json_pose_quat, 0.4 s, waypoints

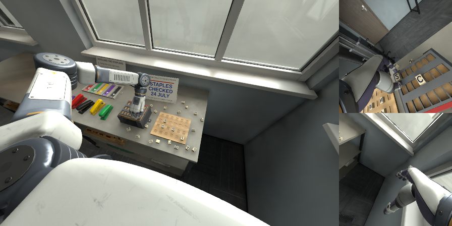R 346 -471 304, 0 0 -100, 100 0 0, 96, tips 15 -12 123, 21 106 124, 4 106 125, -13 107 122, -28 104 102. L 425 363 104, 0 0 -100, 100 5 0, 18, tips 15 -24 124, 16 -69 126, 6 -44 70, -10 -40 61, -22 -40 54. Base. Head 22 53. Camera 119 28 673, 56 23 -80, 38 -93 0
{"right": {"position": [0.346, -0.471, 0.304], "rotation": [0.000, -0.707, -0.707, 0.000], "gripper": 0.096, "thumb": [0.015, -0.012, 0.123], "index": [0.021, 0.106, 0.124], "middle": [0.004, 0.106, 0.125], "ring": [-0.013, 0.107, 0.122], "little": [-0.028, 0.104, 0.102]}, "left": {"position": [0.425, 0.363, 0.104], "rotation": [0.002, 0.689, 0.725, 0.000], "gripper": 0.018, "thumb": [0.015, -0.024, 0.124], "index": [0.016, -0.069, 0.126], "middle": [0.006, -0.044, 0.070], "ring": [-0.010, -0.040, 0.061], "little": [-0.022, -0.040, 0.054]}, "base": [0.000, 0.000, 0.000], "head": [0.386, 0.926]}

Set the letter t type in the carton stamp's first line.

{"left": {"position": [0.426, 0.363, 0.107], "gripper": 0.017, "index": [0.016, -0.070, 0.126], "middle": [0.006, -0.044, 0.074], "ring": [-0.010, -0.039, 0.064], "little": [-0.022, -0.040, 0.057]}}
